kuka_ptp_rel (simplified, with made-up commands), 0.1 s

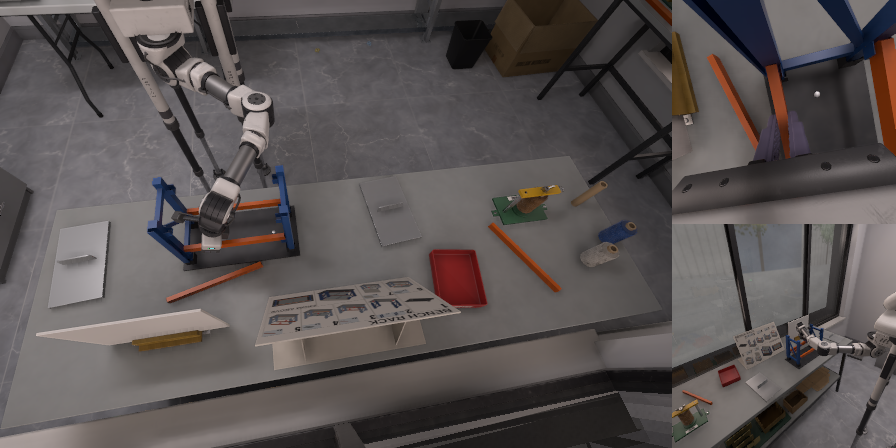R joints -51 91 84 76 71 87 66, 831 49 111, -1 -37 -93, -100 3 0, 12. Torso joints 689. Base. Camera 1233 310 981, -42 13 -90, 20 98 5

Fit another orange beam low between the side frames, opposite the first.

PTP_REL {A1 0.00, A2 -0.17, A3 0.13, A4 0.01, A5 0.12, A6 -0.15, A7 0.06}
GRIP(0.2)
